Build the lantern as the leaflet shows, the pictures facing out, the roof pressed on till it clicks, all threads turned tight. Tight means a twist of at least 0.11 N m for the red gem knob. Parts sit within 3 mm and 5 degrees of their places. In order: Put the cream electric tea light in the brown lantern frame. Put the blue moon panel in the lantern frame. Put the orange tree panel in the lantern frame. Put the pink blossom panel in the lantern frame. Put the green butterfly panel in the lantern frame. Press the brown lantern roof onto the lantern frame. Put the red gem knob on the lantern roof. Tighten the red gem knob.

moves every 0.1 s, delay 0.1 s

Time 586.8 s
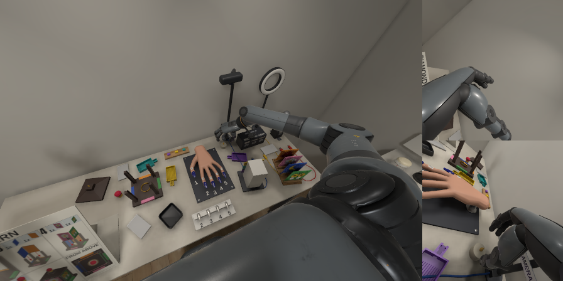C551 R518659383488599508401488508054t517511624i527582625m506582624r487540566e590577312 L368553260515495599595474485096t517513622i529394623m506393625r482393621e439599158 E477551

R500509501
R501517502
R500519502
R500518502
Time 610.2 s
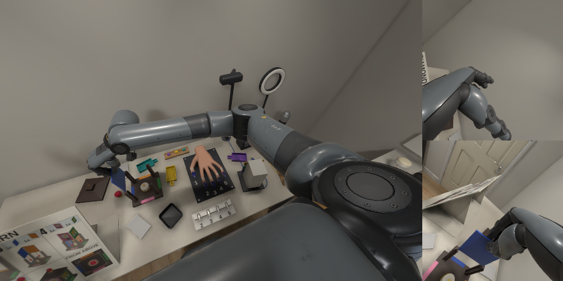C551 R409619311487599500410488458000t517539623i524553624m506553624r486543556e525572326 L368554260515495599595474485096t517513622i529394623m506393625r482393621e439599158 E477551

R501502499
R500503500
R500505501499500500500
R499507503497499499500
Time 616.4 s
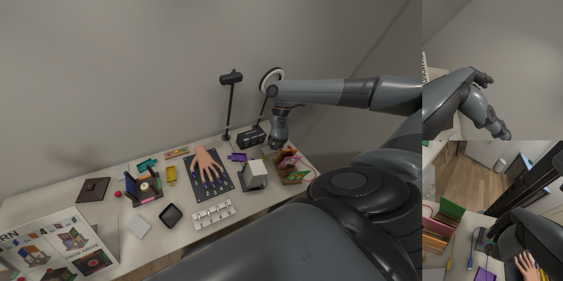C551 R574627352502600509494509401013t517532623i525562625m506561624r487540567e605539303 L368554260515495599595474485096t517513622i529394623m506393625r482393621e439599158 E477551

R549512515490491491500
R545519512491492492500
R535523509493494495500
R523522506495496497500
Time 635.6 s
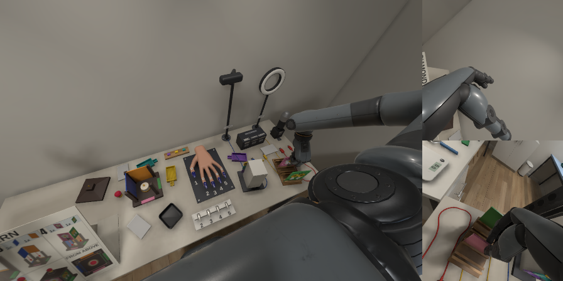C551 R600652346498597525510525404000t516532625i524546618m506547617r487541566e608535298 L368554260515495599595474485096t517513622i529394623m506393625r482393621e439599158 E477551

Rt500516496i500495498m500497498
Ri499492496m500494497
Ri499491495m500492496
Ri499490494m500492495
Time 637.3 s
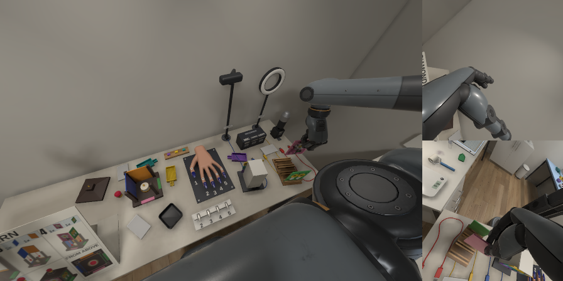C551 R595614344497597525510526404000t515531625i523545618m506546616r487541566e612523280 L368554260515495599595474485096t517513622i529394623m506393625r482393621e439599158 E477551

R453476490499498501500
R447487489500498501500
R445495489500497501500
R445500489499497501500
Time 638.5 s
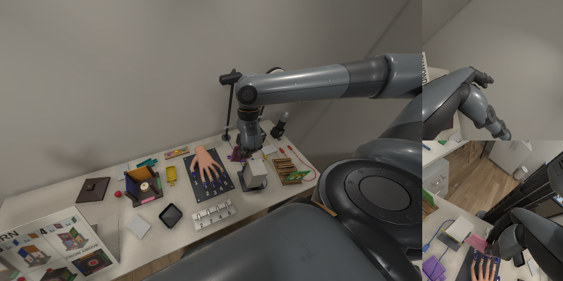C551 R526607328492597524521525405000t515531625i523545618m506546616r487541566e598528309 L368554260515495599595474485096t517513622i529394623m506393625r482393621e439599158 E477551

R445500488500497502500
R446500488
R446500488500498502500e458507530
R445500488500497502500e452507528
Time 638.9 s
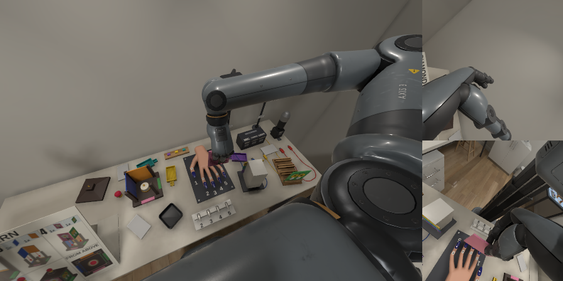C551 R502607323490597523524525406000t515531625i523545618m506546616r487541566e581531323 L368554260515495599595474485096t517513622i529394623m506393625r482393621e439599158 E477551

R445500488500497501500e451507524
R445500488500497502500e450506519
R446500488500497502500
R446499488
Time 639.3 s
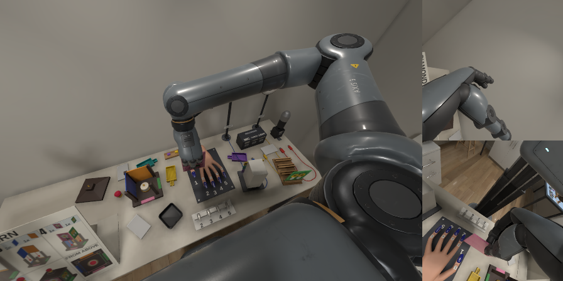C551 R478607317488597523528525407000t515531625i523545618m506546616r487541566e559534332 L368553260515495599595474485096t517513622i529394623m506393625r482393621e438599158 E477551

R446499488500498501500
R445500488500497502500e447506502
R445500488500497502500e446503497
R445501488500497502500e448505493
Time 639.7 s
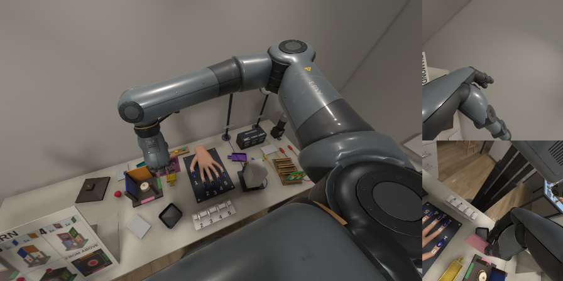C551 R455607311486597522531525408000t515531625i523545618m506546616r487541566e536537333 L368553260515495599595474485096t517513622i529394623m506393625r482393621e439599158 E477551

R446503488500497502500e447508489
R448510489500497502500e449511485
R452518490
R463523493500498501500
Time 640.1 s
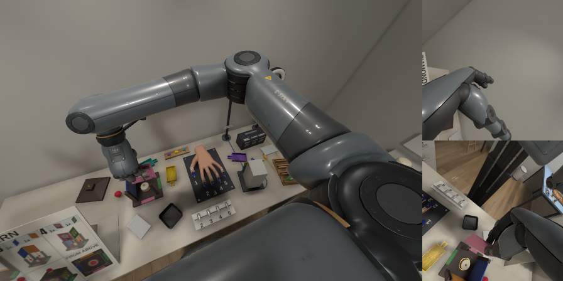C551 R432611306484597521534525409000t515531625i523545618m506546616r487541566e514542327 L368554260515495599595474485096t517513622i529394623m506393625r482393621e439599158 E477551

R476522496
R489514499
hold
hold
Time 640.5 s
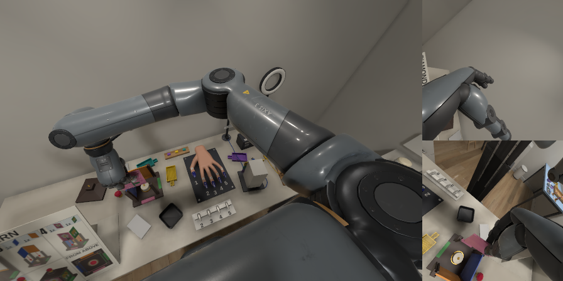C551 R425617305484596521535525410000t515531625i523545618m506546616r487541566e507547323 L368554260515495599595474485096t517513622i529394623m506393625r482393621e439599158 E477551

hold
hold
hold
R502503500498500499500
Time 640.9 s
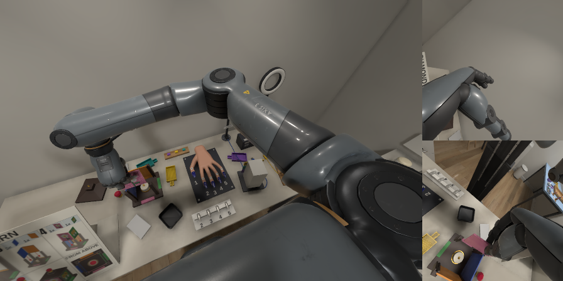C551 R425617305483596521535525410000t515531625i523545618m506546616r487541566e507547323 L368554260515495599595474485096t517513622i529394623m506393625r482393621e439599158 E477551

R503506500497499498500
R503507500
R501505500
R501503501
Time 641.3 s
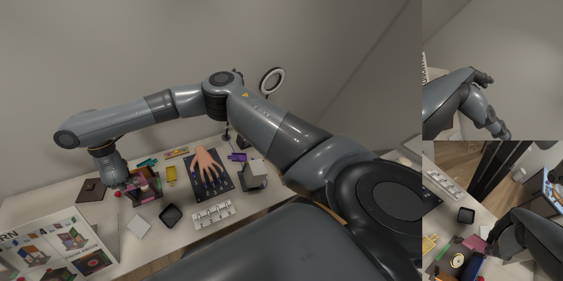C551 R426620305485597518536522410000t515531625i523545618m506546616r487541566e507549323 L368553260515495599595474485096t517513622i529394623m506393625r482393621e439599158 E477551

R501503501
R502502501
hold
R501502500
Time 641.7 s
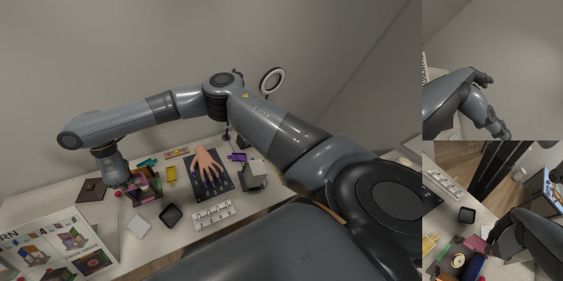C551 R427621305485597518536522410000t515531625i523545618m506546616r487541566e507549323 L368553260515495599595474485096t517513622i529394623m506393625r482393621e439599158 E477551

R500503500
R500504499500500499500
R499505499501500498500
R495507498502500496500
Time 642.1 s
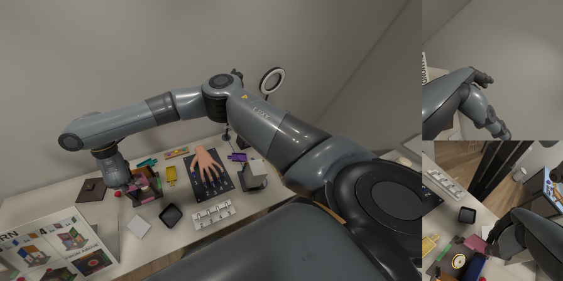C551 R427623305486597519537522410000t515531625i523545618m506546616r487541566e506550322 L368553260515495599595474485096t517513622i529394623m506393625r482393621e439599158 E477551

R493508497502500494500
R495505497
R498501499501500499500e496497497
Re500496500
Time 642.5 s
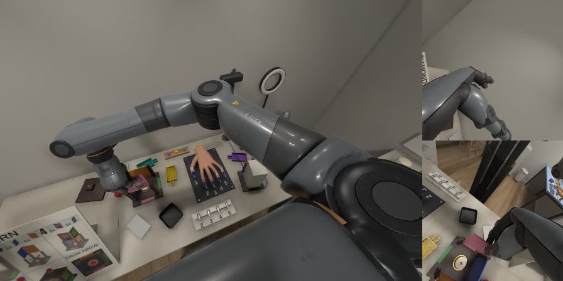C551 R425625304492598521538522410000t515531625i523545618m506546616r487541566e501551319 L368554260515495599595474485096t517513622i529394623m506393625r482393621e439599158 E477551

hold
hold
hold
R500511500
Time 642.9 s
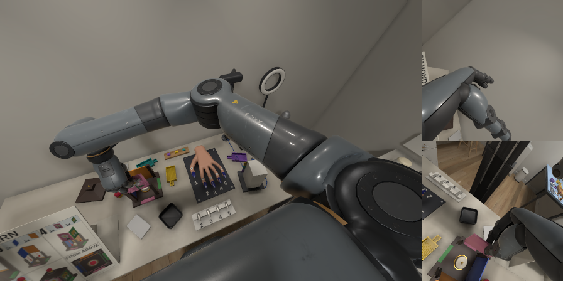C551 R425625304491597521538522410000t515531625i523545618m506546616r487541566e501550319 L368554260515495599595474485096t517513622i529394623m506393625r482393621e439599158 E477551

R500521500
R500528500
R500530500e497514494
R501531500e495514493
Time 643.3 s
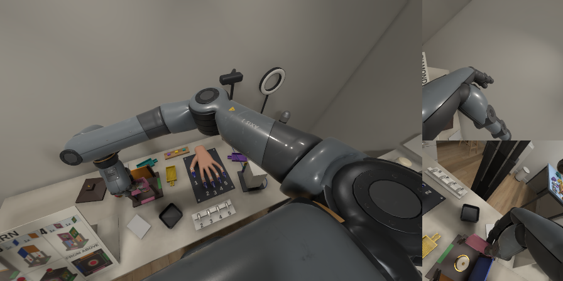C551 R425636304492597521538522410000t515531625i523545618m506546616r487541566e499556317 L368554260515495599595474485096t517513622i529394623m506393625r482393621e439599158 E477551

R500529499e497515493
R500525500e497514493
R500519500499500501500e498510495
R501513500
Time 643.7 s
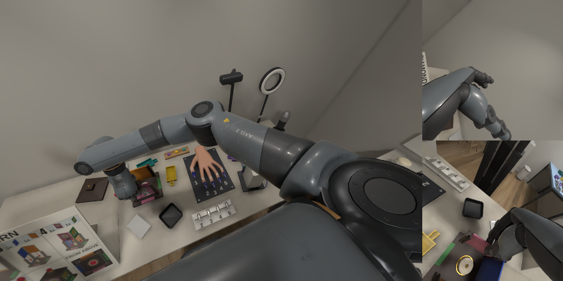C551 R425647304491598520538522410000t515531625i523545618m506546616r487541566e498562314 L368554260515495599595474485096t517513622i529394623m506393625r482393621e439599158 E477551

R501509500500500500500
R500504500
hold
hold
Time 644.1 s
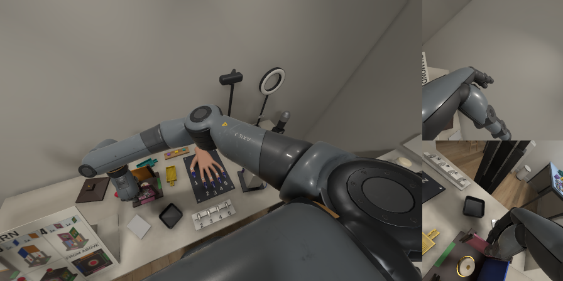C551 R425649304491598520538522410000t515531625i523545618m506546616r487541566e497564313 L368554260515495599595474485096t517513622i529394623m506393625r482393621e439599158 E477551

hold
R500501500t503512497i500500499m500499499
Rt501504499i500499500m500499500
Rt500499500i500501500m500501500
Rt499498500m500501500
Rt500498500i500501500m500502500
Rt500498500i500502501m500503501
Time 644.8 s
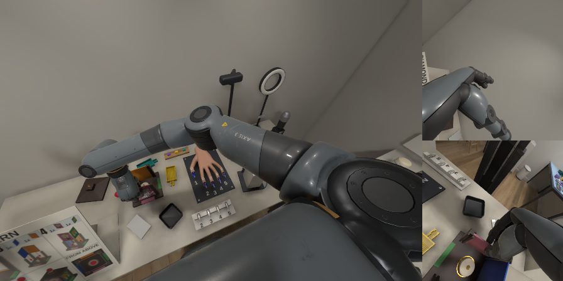C551 R425650304491598520538522410002t515528625i524546618m506548616r487541566e497564313 L368554260515495599595474485096t517513622i529394623m506393625r482393621e439599158 E477551

Rt500494499i501507502m500508502
Rt501491499i501515504m500513505
Rt501489498i502526505m500523506
Rt501487499i503529504m500526505
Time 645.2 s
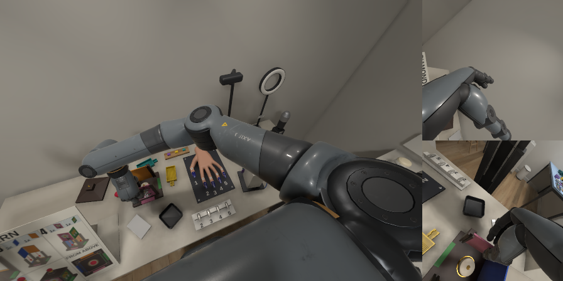C551 R425650304491598520538522410025t516520624i525562622m506562621r487541566e497564313 L368554260515495599595474485096t517513622i529394623m506393625r482393621e439599158 E477551

Rt501486499i502522503m500526503
Rt501488500i502519501m500518502
Rt500484500i502521500m500519501
Rt500483499i502518499m500520500
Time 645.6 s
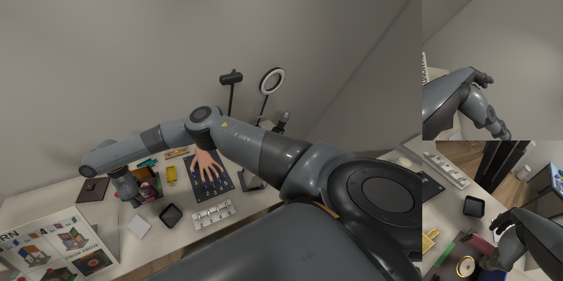C551 R425650304491598520538522410071t517504624i528592625m506590625r487541566e497564313 L368554260515495599595474485096t517513622i529394623m506393625r482393621e439599158 E477551

Rt500484498i501511499m500516499
Rm500509499
Ri500503500
Rt500512501i499492500m500493500
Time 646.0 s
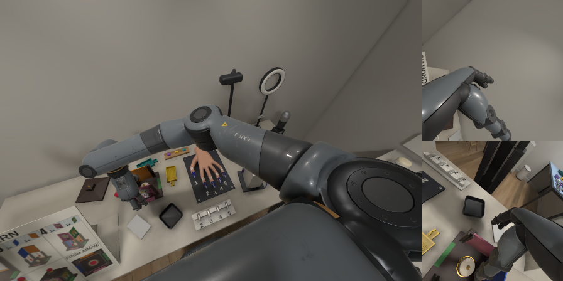C551 R425650304491598520538522410096t517488622i529604624m506606624r487541566e497564313 L368554260515495599595474485096t517513622i529394623m506393625r482393621e439599158 E477551

R500499500t500518502i499486501m500487501
Rt500517501i499488500m500487500
R500499500t500514500i499490499m500488500
R501492500t500513500i499489500m500488500
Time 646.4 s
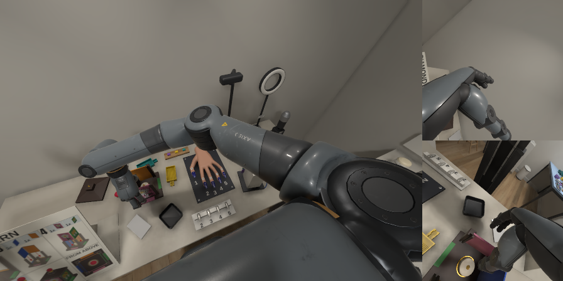C551 R425649304491598520538522410066t517507624i527589625m506592625r487541566e497564313 L368554260515495599595474485096t517513622i529394623m506393625r482393621e439599158 E477551

R502480500t500509500i499488500m500488500
R510468502t500506500i499488500m500488500
R522460503499501499500i500495500m500489500e524474525
R533459505498502499500t500502500i500496500m500495500e536471529
